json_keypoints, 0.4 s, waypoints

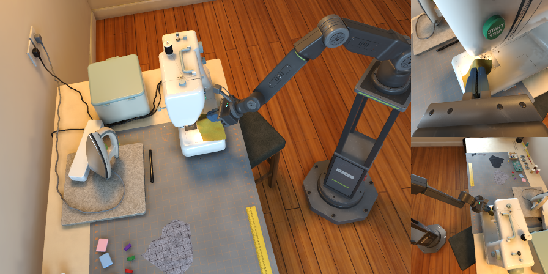R 468 472 892, 74 37 -56, 44 -90 0, 2. Camera -83 1125 2003, 38 -42 -82, -81 -58 -8
{"arm": {"points": [378.4, 427.8, 958.6, 462.9, 481.9, 891.7, 472.5, 462.2, 891.7]}}

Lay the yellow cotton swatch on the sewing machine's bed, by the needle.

{"arm": {"points": [420.3, 386.7, 920.5, 505.2, 439.8, 853.6, 514.0, 421.8, 853.6]}}
